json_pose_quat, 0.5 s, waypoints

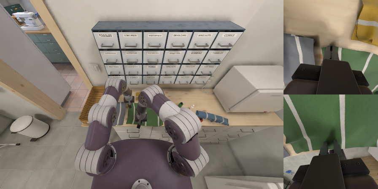R 349 6 14, 0 0 -100, -1 -100 0, 22. L 546 117 16, 16 0 -99, 1 -100 0, 6. Base. Head 0 52. Camera 17 0 830, 62 0 -78, 0 -100 0
{"right": {"position": [0.349, 0.006, 0.014], "rotation": [0.000, 1.000, -0.004, 0.000], "gripper": 0.022}, "left": {"position": [0.546, 0.117, 0.016], "rotation": [0.001, 0.997, 0.005, 0.080], "gripper": 0.006}, "base": [0.000, 0.000, 0.000], "head": [0.001, 0.899]}

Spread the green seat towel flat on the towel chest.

{"right": {"position": [0.344, 0.010, 0.011], "rotation": [0.001, 1.000, -0.004, -0.002]}, "left": {"position": [0.549, 0.120, 0.013], "rotation": [0.001, 0.996, 0.001, 0.084], "gripper": 0.008}}
